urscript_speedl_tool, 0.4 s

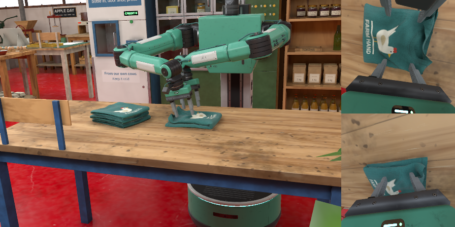R 39 471 1575, 23 97 4, -92 21 32, 64. L 75 471 1697, 14 97 -21, -92 21 32, 64. Base. Camera 532, -1 29 96, 100 5 0

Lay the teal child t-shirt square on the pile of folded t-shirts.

speedl(in_tool([0.012, 0.059, 0.001, -0.04, 0.06, -0.01]), a=5) # right
rq_move(106) # right
speedl(in_tool([-0.009, 0.054, 0.002, -0.05, -0.04, 0.00]), a=5) # left
rq_move(106) # left
set_base([0.000, 0.000, 0.000])
